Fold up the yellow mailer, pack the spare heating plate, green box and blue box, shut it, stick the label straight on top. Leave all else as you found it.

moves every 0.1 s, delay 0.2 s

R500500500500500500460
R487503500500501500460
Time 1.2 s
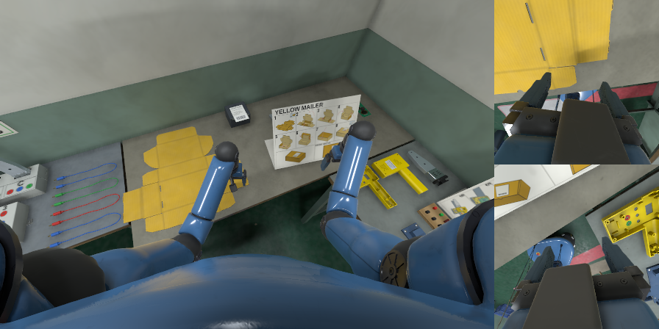C559 R593680355500600500600500503094e566644283 L482688340500600500600500503094e454649268

R466508501500502500460
R452511502500502500500
R448511502500502500460
R449511502500503500460
R450512502500503501460
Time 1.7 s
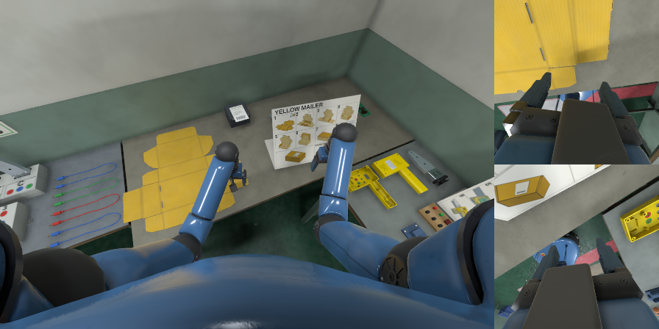C559 R574684356501600500600499500059e559646280 L482688340500600500600500503094e454649268

R464509501500502501460
R484504500500501501469
hold
hold
hold
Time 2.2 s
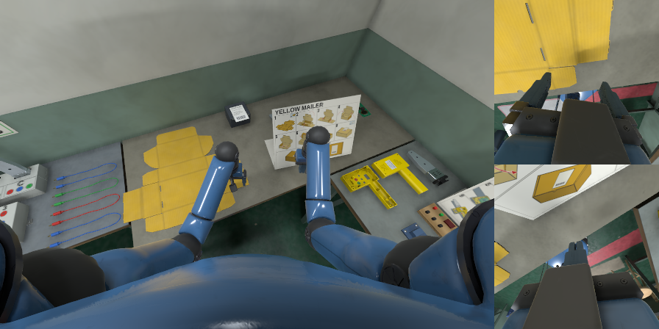C559 R559688356500600500600500497000e554647279 L482688340500600500600500503094e454649268

hold
R500499500 L500499500
R500494500e500495499 L500494500e500495500
R500487500e500488499 L500487500e500487500
R500485500e500484499 L500484499e500484499
R500488500e500488499 L500488499e500487499
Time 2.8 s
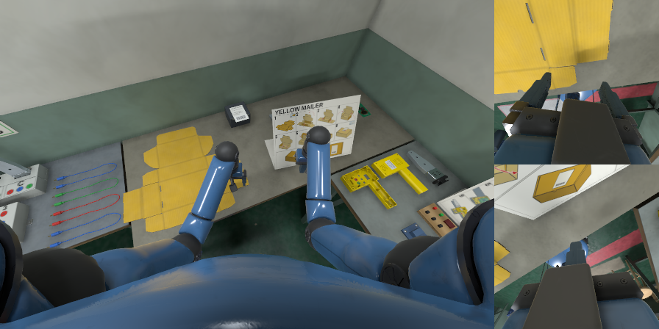C559 R559688356500600500600500497000e554646279 L482688340500600500600500503094e454648268

hold
hold
hold
hold
hold
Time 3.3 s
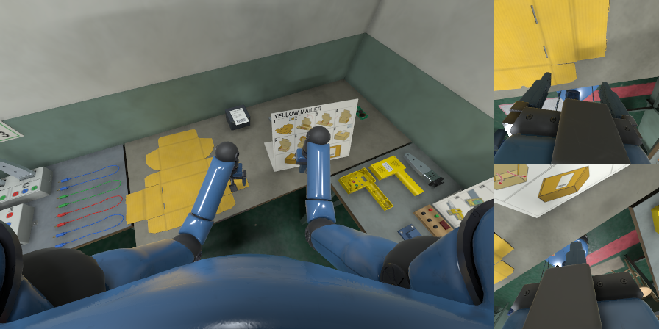C559 R559688356500600500600500497000e554647279 L482688340500600500600500503094e454649268

B500500502
B502503512
B505506527
R499500500500500499500 B509510543
R497500501 B511513555
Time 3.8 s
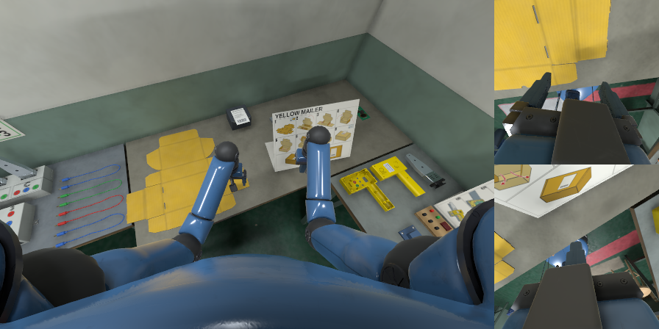C559 R559688357499600500600501497000e552647281 L481688340500600500600500503094e451649268

B512515563
B512516566
R500499499 B512515564
B510513557
B508510546
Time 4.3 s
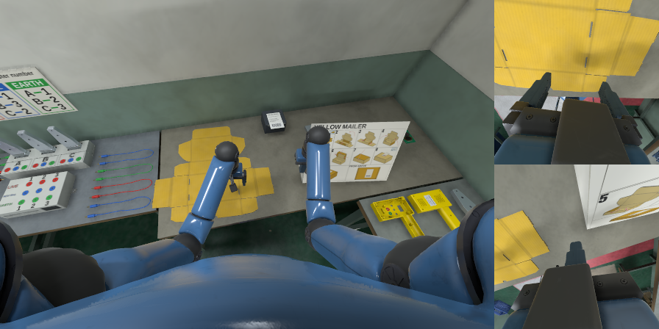C559 R559688356500600500600500497000e553647280 L482688340500600500600500503094e452649267

B505507530
B503503514
hold
hold
hold
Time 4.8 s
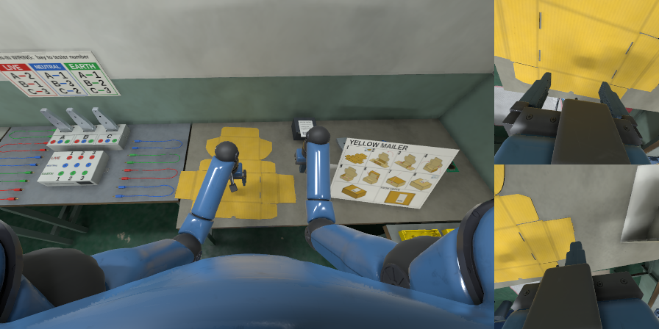C559 R560688356501600500600499497000e555647278 L482688340500600500600500503094e455649267

hold
hold
R486514511 L483507512500501500460
R473529522 L468514524500501500460
R468534527 L462517529500501500460
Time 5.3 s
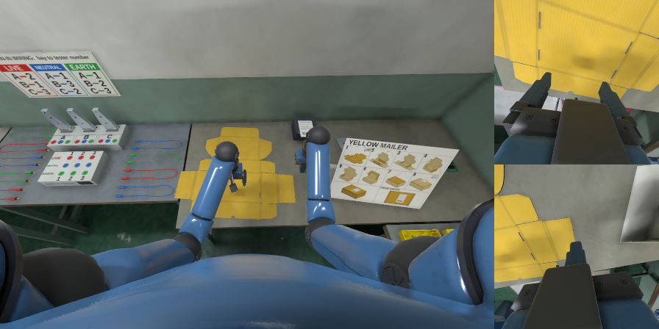C559 R559689357500600500600500497000e554647280 L481689341500600500600500503094e453649269

R468534527 L462517529
R469533526 L462516528501501500460
R472529523 L462516527501502500460
R482518514 L462516527501502500460
R493507506 L462516528501502500460
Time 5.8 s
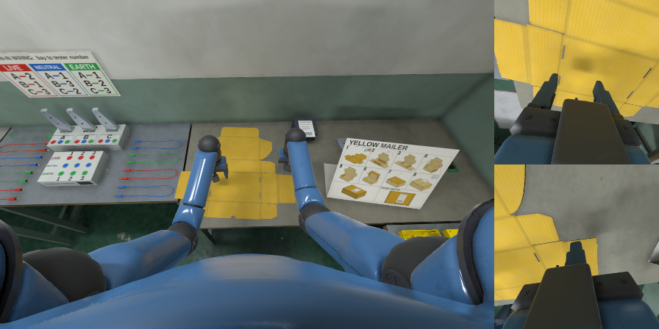C559 R542707370501600499600499497000e548640293 L461698355501600500600499501055e449646278

L463516528500501501466
L463516528500501501500
L463515528
L466514525501501500500
L479508516
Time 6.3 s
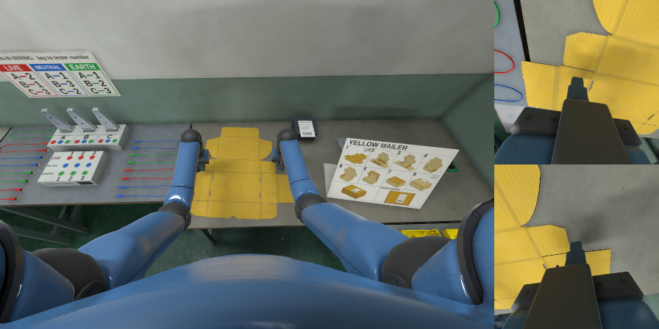C559 R539710374500600500600500497000e547639295 L440707371500600499600500498000e442638294

L492503507
hold
hold
hold
hold
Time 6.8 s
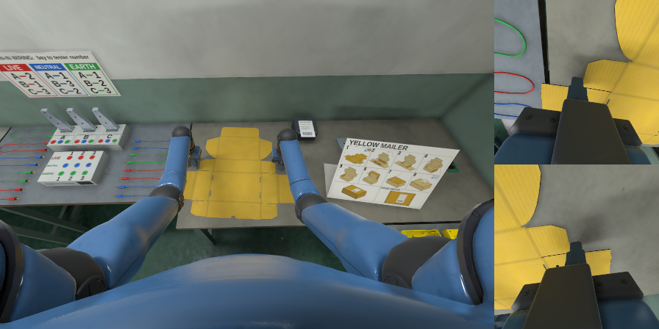C559 R539710373500600500600500497000e547639295 L432711377501600500600499498000e439634299

R499511500 L501511501500501500500
R499521499500501500500 L502521503
R499519499 L502518502500501500500
R499511500 L501511501
R500506500 L501506500
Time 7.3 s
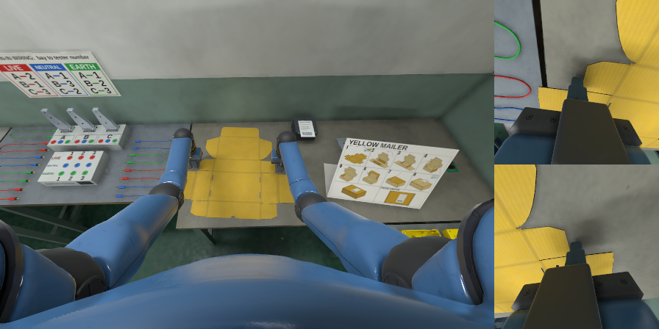C559 R539716373500600500600500496000e547638296 L433716377500600500600500497000e439631303

hold
hold
R499503500 L501503500
R498500500 L502500500
R495500501 L505500500
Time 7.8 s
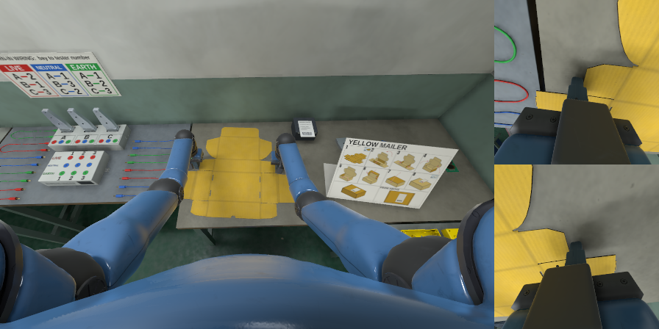C559 R539717374500600500600500496000e547638298 L433717378500600500600500496000e439631304

R493499501 L506499499
R494495500 L505495499
R496489499 L504489499
R495484500 L506484499
R492482500 L508482499
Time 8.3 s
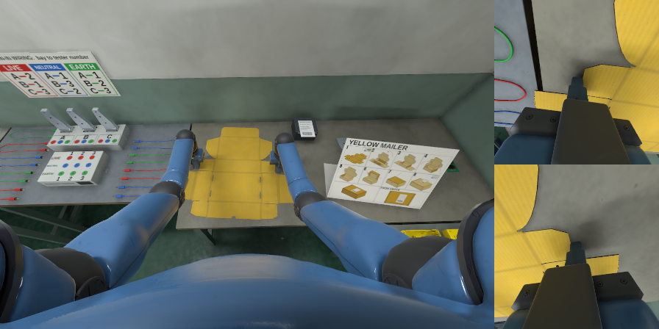C559 R537715373501600500600499496000e546639296 L434715377500600500600500496000e440632301

R489480500 L511481499
R486481500 L514481499
R483483501 L516483499
R481486501 L518487499
R479492501 L521493499
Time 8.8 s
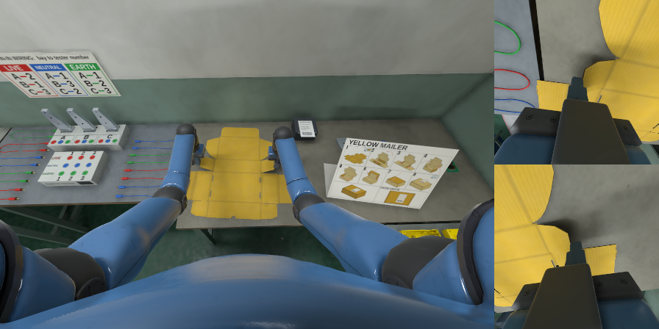C559 R533705374501600500600499496000e544639296 L438705377499600500600501496000e442635298

R477498501 L523499499
R475504502 L525504499
R473507502 L527506499
R472507501 L528507499
R472507501 L528507499
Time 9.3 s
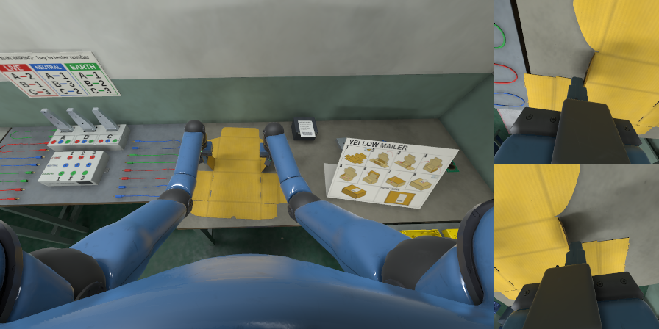C559 R521703374501600500600499496000e539637297 L450703377500600500600500496000e447635297

R475512500 L526512499
R478518500 L522518499
R483523501 L516523499
R490523501 L510524499
R495515500 L505516500
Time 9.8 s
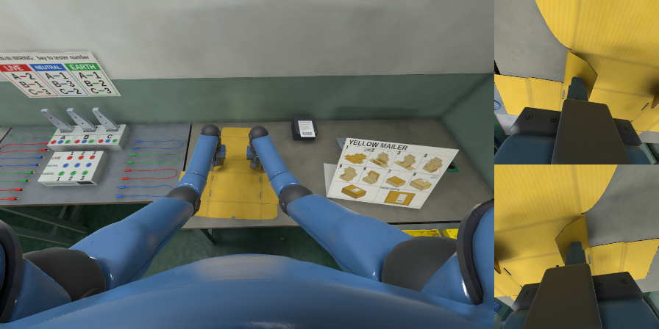C559 R508710375501600500600499496000e533632302 L463710376500600500600500496000e453633300

R501505500 L499504500
R500499500500500500500 L500503500500500500510
L500502501500500500505
hold
hold
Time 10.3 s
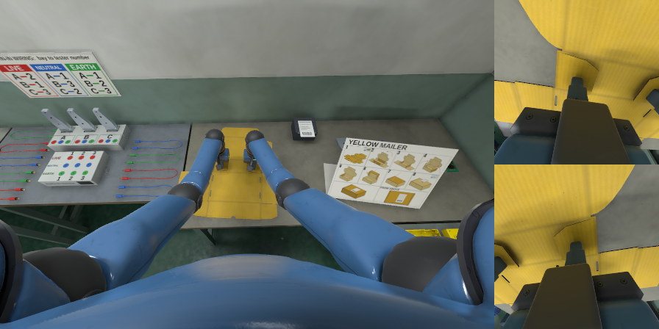C559 R506714375501600500600499496000e532631304 L465714376500600500600500496000e453632301

hold
hold
R517489498 L481487498
R534479494 L461476495
R541482488500500501500 L453481487
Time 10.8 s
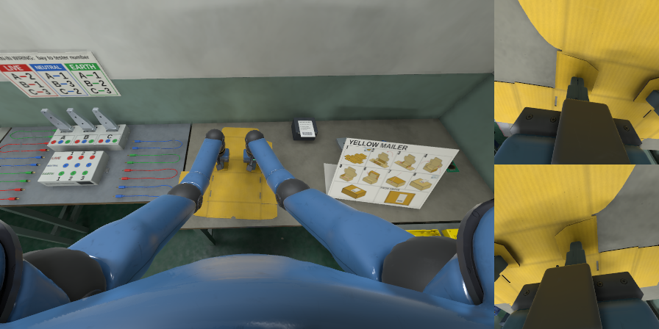C559 R507714375500600500600500496000e534633301 L464714376500600500600500496000e452634299

R542489482 L453491478
R538496474 L461499466
R532500466 L471502457
R523503459 L479504450499500501500
R515504455 L482505448
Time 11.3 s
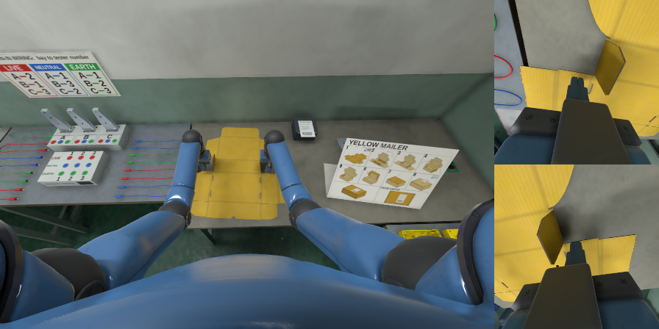C559 R528707365499600500600501496000e545644285 L442707364501600500600499496000e443644281

R511504452 L484505447
R510504452 L485506447
R510505453 L489513449
R509506454 L493520455
R506513456 L497517473
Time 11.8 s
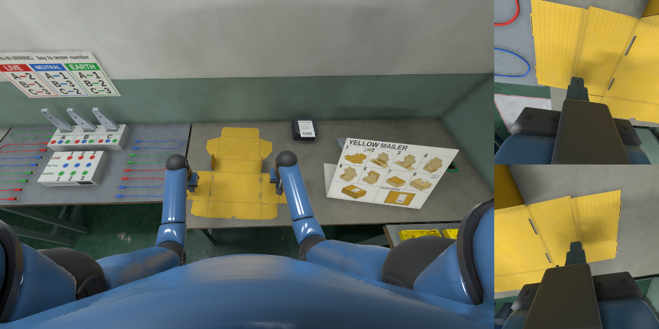C559 R536709340500600500600500496000e550652259 L433710336500600500600500496000e443652254

R502519461 L500511491
R500517477 L502505500
R498511493 L504501501
R497505500 L505500501
R497500501 L505499500
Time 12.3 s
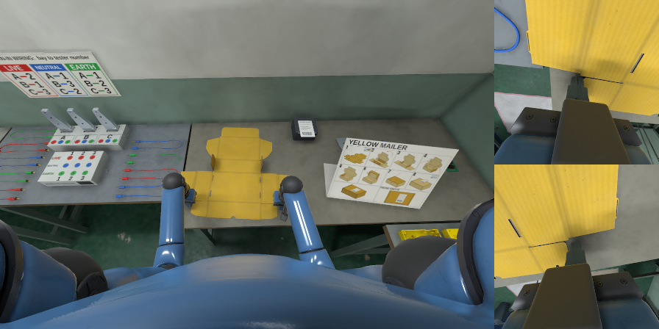C559 R538716322500600500600500496000e553652244 L432717326500600500600500496000e444652248

R495500501 L504495499
R495499501 L502490500
R495495501 L504485500
R495490501 L507482500
R494485501 L510481499
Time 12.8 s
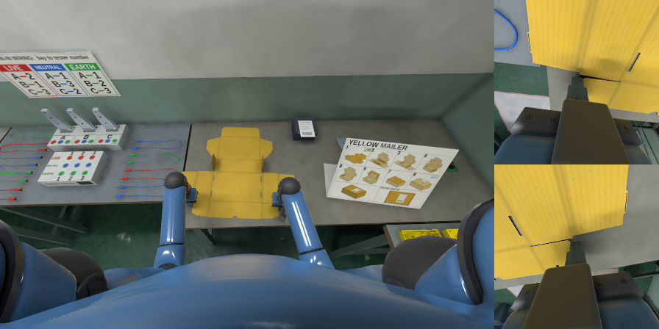C559 R536716322501600500600499496000e553652244 L433714326499600499600501496000e444652247

R492481501 L513481499
R488480501 L516483499
R486481502 L518486499
R483483502 L520493499
R480485502 L522499499
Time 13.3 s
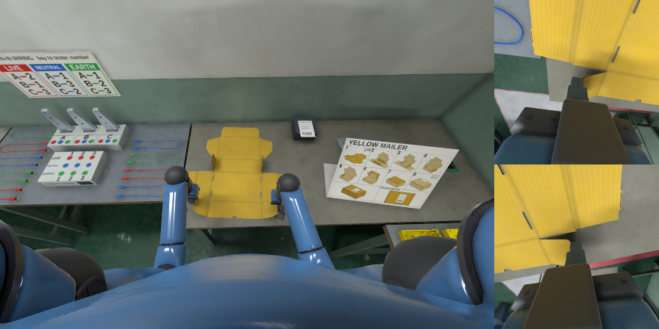C559 R533707322501600500600499496000e553652245 L439703326499600500600501496000e444652247

R479491502 L524504499
R478497502 L526506499
R475503501 L527507499
R472507501 L528507499
R471508502 L526512500
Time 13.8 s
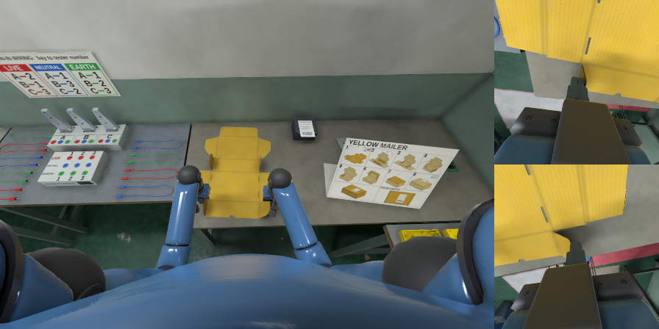C559 R523702323500600500600500496000e551652249 L452704325499600499600501496000e445652247

R471508502 L522518500
R473513501 L515520500
R477517501 L509518499
R484519500 L505512499
R491517500 L502507499
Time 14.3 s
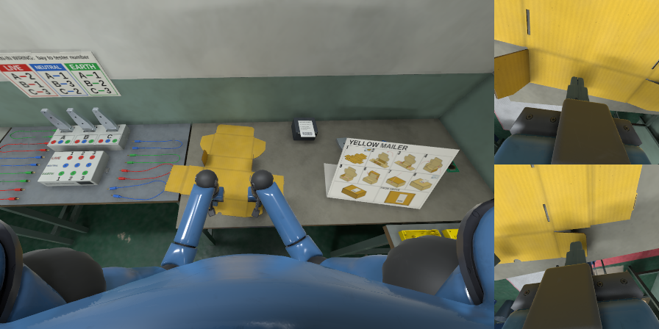C559 R509708323500600500600500496000e548652254 L463712325499600499600501496000e445652248

R496512500 L501505500
R498508500 L500501500500502500540
R499505500 L500483505500514500540
R502501500500499500500 L501467509500526500540
R515488497500494500500 L507472514500532500540
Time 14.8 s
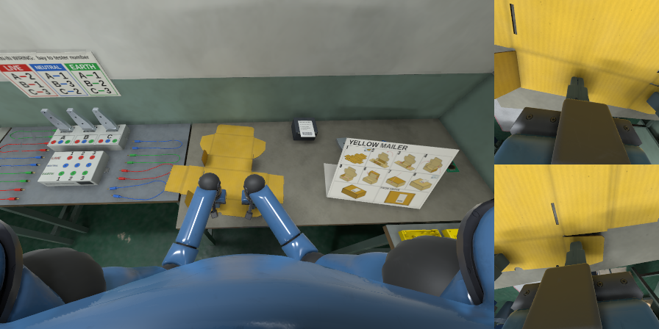C559 R505715323500600500600500496000e547652256 L464714325500600499600500492000e445652248

R529476494500489500500 L514485516500535500540
R532478492500481500500 L520493518500536500540
R528488490500473500500 L522497520500536500540
R524495487500469500500 L522501523500536500500
R520499485500468499500 L522504525500536500500
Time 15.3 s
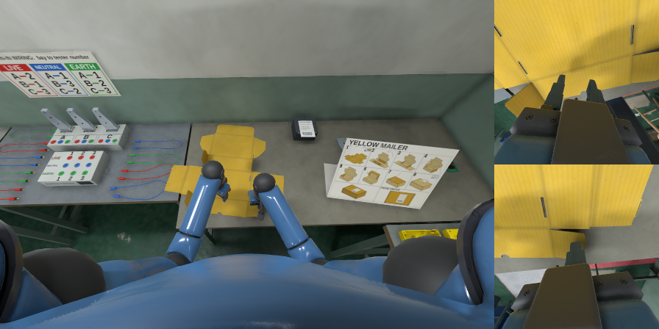C559 R516707321499600500598501519000e552652248 L471704334500600500576500435058e449651259

R514500482501467499500 L522507527500536499500
R508500479502467499500 L521511526500535499500
R502500477503468499500 L518518521500532500500
R497501477503468499500 L514524516500528500500
R493501481502467499500 L508517509501517500500
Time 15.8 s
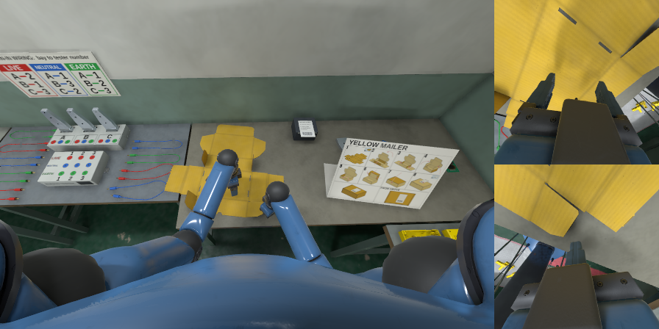C559 R524707311500600502569499572000e558651236 L483709347500600499518499402080e456647274

R488500487502468498500 L502506503501506499500
R482500495502469498500 L500501500
R480500501501471499500 L499500500500500500500
R486500502501481499500 L500500500
R495500501500493500500
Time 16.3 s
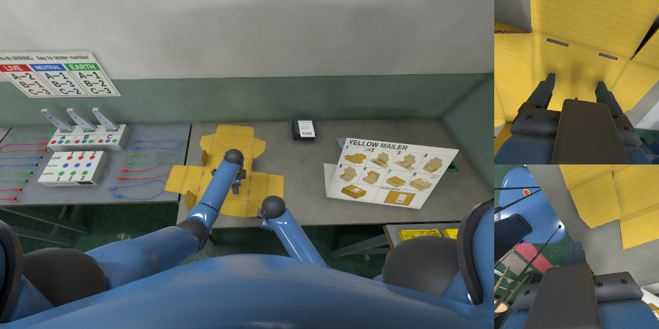C559 R517707304501600507515493599000e561651235 L486715351500600500496500400080e457645277

hold
hold
hold
hold
R515499502499509500500 L478500508500502500500
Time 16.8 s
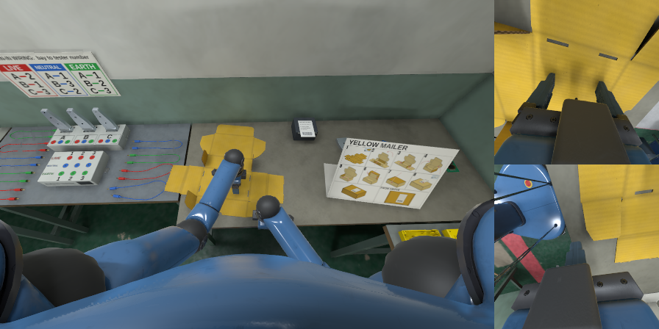C559 R515707304500600507504493600000e561651235 L486715351500600499496499400080e457645277

R531499504498517500500 L456501517500504500500
R536500505498520501500 L448501521500505500500
R536500505498521501500 L452501519500504500500
R536499505498522500500 L470502511500502500500
R536500505498521500500 L490505503
